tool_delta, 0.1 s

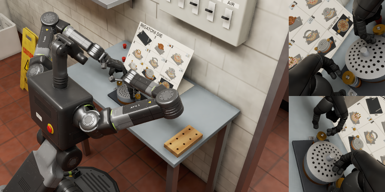R -61 1167 1305, 0 100 0, 12 0 99, 32, tips 15 24 124, 23 70 125, 6 70 125, -10 40 66, -22 40 59. L -147 1167 1438, 0 100 0, -96 0 -30, 31, tips 15 -24 124, 24 -70 125, 6 -70 125, -10 -40 66, -22 -40 59. Base. Camera 1245, 0 67 74, 100 0 0

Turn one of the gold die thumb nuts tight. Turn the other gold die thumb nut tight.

R498485500500500500501t500500500i500500500m500499500r500500500l500500500 L503516500500500500501t500500500i500500500m500500500r500500500l500500499 B500500500
